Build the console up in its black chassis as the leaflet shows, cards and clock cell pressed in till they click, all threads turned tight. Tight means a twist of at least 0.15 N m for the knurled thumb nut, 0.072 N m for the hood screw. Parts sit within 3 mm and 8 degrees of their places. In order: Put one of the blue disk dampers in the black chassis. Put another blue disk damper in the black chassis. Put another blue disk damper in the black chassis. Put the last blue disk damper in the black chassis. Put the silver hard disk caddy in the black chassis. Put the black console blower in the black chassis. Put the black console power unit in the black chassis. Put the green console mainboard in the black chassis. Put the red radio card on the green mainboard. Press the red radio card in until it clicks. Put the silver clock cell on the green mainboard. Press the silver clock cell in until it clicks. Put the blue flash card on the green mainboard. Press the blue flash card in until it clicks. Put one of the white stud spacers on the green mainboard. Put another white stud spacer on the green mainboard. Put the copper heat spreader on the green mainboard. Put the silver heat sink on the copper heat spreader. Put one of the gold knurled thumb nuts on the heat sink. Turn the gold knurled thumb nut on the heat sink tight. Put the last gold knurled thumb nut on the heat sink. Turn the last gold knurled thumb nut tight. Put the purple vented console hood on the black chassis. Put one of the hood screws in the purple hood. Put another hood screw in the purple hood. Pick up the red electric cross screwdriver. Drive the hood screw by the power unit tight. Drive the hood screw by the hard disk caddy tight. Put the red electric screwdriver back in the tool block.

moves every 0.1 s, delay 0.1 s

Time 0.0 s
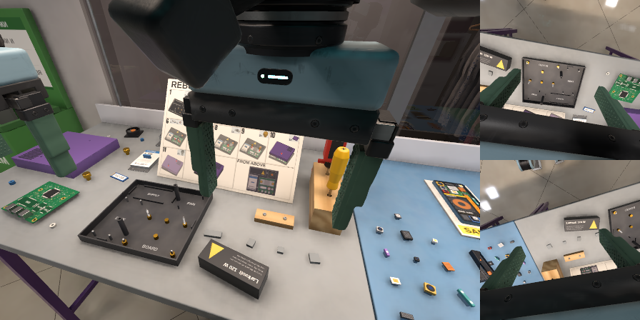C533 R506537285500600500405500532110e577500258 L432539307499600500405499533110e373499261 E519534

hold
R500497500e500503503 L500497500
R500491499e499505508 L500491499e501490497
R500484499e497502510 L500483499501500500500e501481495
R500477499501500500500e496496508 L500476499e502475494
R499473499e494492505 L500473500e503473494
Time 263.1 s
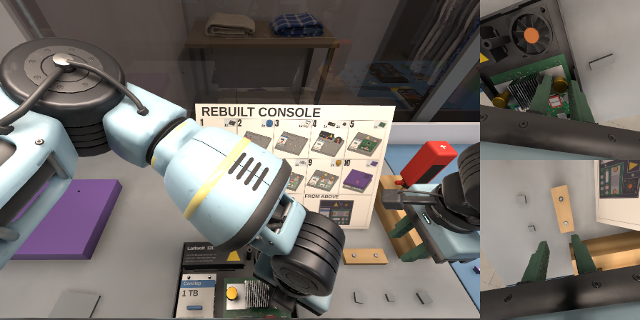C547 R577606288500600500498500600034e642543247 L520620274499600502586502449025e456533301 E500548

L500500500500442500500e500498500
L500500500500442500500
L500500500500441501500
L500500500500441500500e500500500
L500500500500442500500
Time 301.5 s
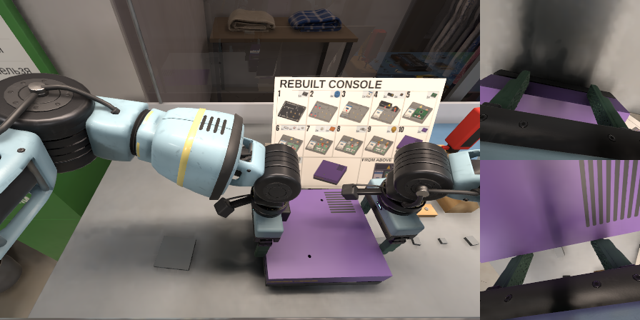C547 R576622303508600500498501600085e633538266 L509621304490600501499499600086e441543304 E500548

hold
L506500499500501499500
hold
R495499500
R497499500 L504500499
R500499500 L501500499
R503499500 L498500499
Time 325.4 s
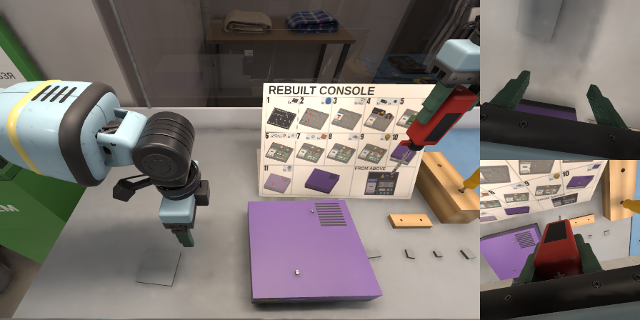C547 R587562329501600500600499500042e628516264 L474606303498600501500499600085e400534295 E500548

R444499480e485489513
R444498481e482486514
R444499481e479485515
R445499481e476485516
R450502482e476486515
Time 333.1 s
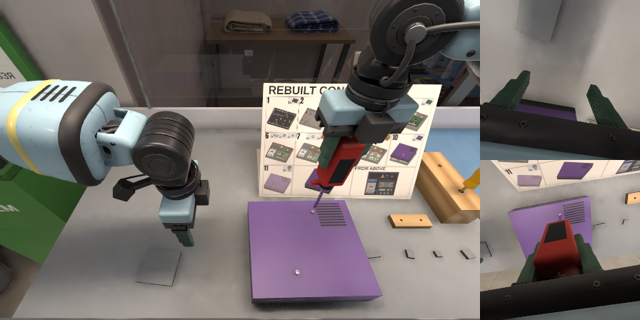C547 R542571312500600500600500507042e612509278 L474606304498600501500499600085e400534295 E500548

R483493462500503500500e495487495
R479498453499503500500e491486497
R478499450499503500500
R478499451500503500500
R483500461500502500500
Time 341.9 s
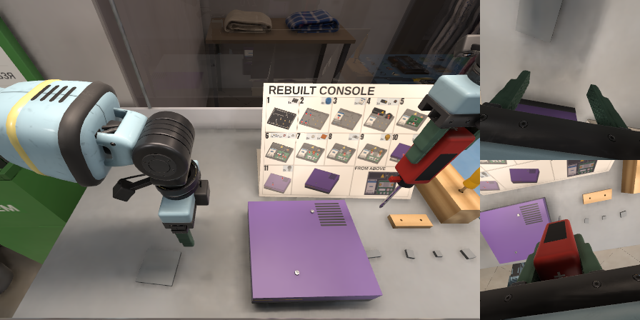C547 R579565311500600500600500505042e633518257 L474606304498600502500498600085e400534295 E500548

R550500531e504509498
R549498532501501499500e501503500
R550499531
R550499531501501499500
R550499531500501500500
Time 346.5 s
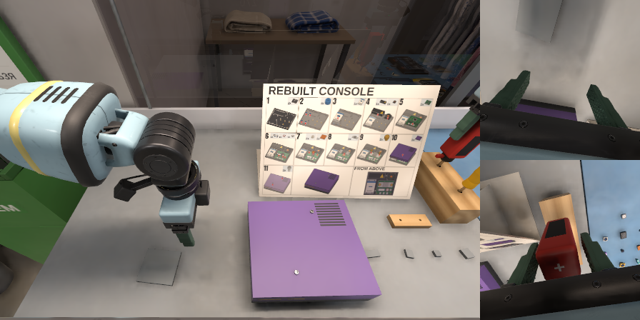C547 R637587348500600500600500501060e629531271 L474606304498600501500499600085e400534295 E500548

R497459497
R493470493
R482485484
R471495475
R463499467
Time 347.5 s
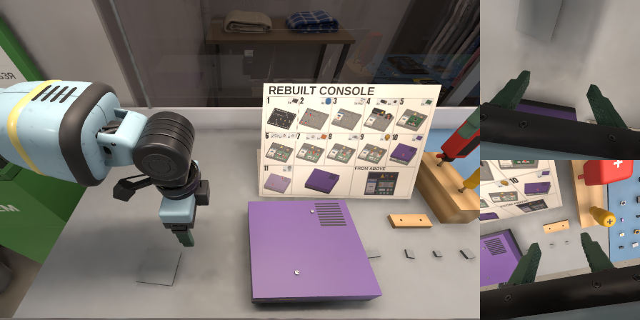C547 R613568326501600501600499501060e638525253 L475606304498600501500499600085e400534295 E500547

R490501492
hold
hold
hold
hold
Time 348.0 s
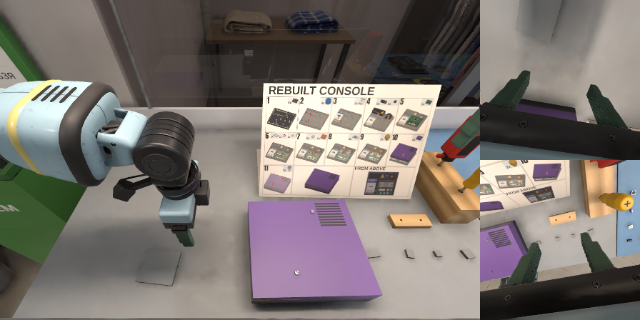C547 R607568321501600500600499501060e638526251 L474606304498600501500499600085e400534295 E500548

hold
hold
hold
hold
hold
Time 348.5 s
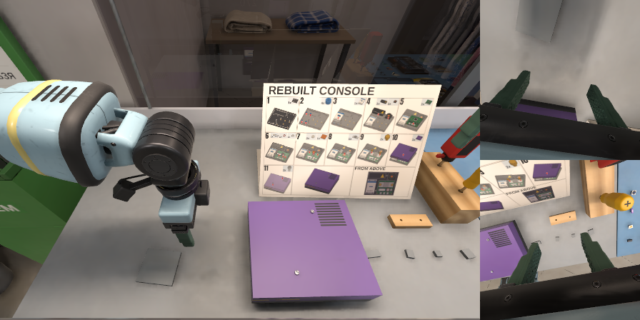C547 R607569321500600500600500501060e638526251 L475606304498600501500499600085e400534295 E500547

done
